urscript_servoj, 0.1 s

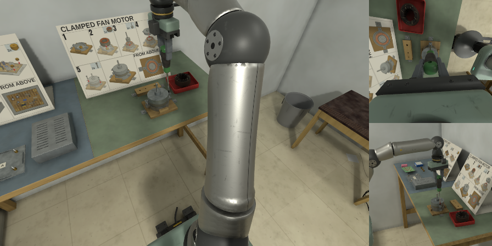R joints 36 26 37 66 -15 91 -102, 570 -127 231, 1 1 -100, -99 -15 -1, 31. Torso joints 329. Base. Camera 2 112 540, 59 -33 -74, -48 -88 0
servoj([0.6332, 0.4611, 0.6377, 1.1594, -0.2625, 1.5960, -1.7732])
rq_move(183)
set_torso([0.329])
set_base([0.000, 0.000, 0.0000])

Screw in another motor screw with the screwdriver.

servoj([0.5712, 0.4448, 0.5327, 1.1679, -0.2176, 1.5766, -1.3053])
rq_move(201)
